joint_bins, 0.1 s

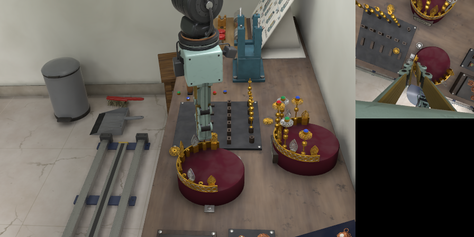R joints -33 44 120 0 16 18, 585 357 111, 0 0 -100, 24 -97 0, 10. Torso joints 229. Camera 657 -476 730, -13 81 -57, 99 11 -8

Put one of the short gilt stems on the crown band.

128 128 128 128 128 128 36 128
